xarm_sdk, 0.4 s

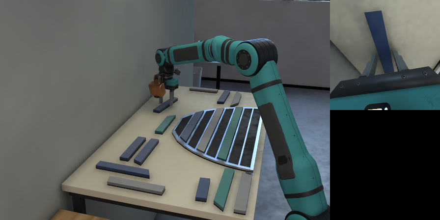R 799 -415 822, 0 0 -100, -100 5 0, 46. Camera 70 1096 1449, 41 -84 -37, -90 -44 -1
arm.set_servo_cartesian([799.1, -415.4, 822.0, -179.9, 0.2, -92.7])
arm.set_gripper_position(355)

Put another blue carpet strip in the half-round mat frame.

arm.set_servo_cartesian([798.7, -416.0, 821.2, -179.9, 0.2, -92.6])
arm.set_gripper_position(0)
